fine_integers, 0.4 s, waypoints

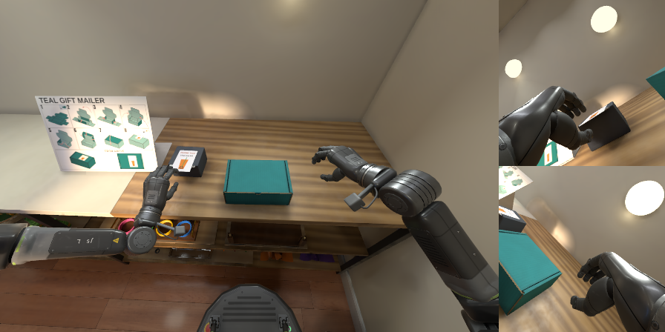R 450 -219 971, 46 20 -87, 79 35 50, 36, tips 15 21 125, 21 72 126, 4 72 125, -13 74 122, -28 75 109. L 480 264 885, 87 -6 -50, -50 3 -87, 34, tips 15 -22 124, 21 -72 125, 4 -72 125, -12 -72 122, -27 -75 110. Base. Head 0 45. Camera 96 0 1372, 67 0 -74, 0 -100 0
45003,-21875,97111,15231,23353,6193,3631,1477,2100,12451,2104,7221,12559,408,7241,12537,-1270,7352,12207,-2767,7472,10906,48007,26435,88507,-15377,16438,-9598,3448,1484,-2207,12442,2076,-7150,12521,401,-7159,12522,-1230,-7232,12186,-2717,-7467,10954,0,0,0,-13,7839

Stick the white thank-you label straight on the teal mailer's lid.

44984,-21870,97090,15237,23360,6203,3622,1513,2121,12519,2101,7241,12562,432,7206,12550,-1273,7339,12207,-2761,7456,10905,52554,26181,87831,-15417,16397,-9571,3481,1554,-2208,12442,2079,-7146,12523,399,-7154,12525,-1233,-7226,12188,-2727,-7531,10955,0,-6,-1,-35,7843
